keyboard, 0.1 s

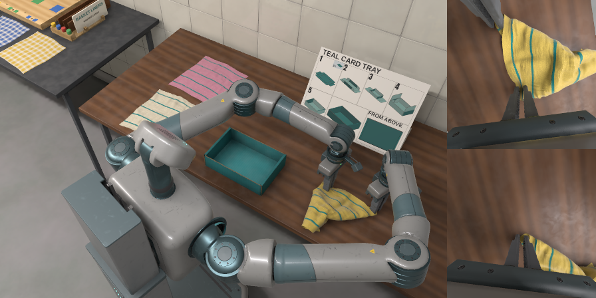R 479 1243 757, 0 100 0, -84 0 -54, 10. L 332 1243 854, 0 100 0, -70 0 -71, 10. Base. Camera 1257, -3 77 64, 100 4 0

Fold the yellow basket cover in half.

R> x1 L> w1 x1
